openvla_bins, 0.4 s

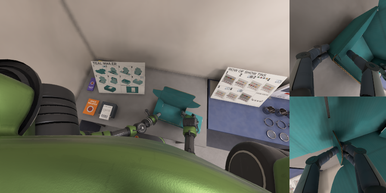R 326 143 971, -10 -24 97, -90 -38 -19, 0, tips 0 -5 141, 12 6 148, -12 8 146. L 80 153 964, 25 -10 96, 86 -44 -26, 44, tips 0 31 146, 12 -29 147, -12 -31 147. Base. Camera 1002, 0 -39 -92

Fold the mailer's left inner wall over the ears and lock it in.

128 128 128 128 128 128 0 128 128 128 128 128 128 128 128 128 126 130 131 122 113 132 72 128 125 127 128 129 127 128 129 127 128 128 128
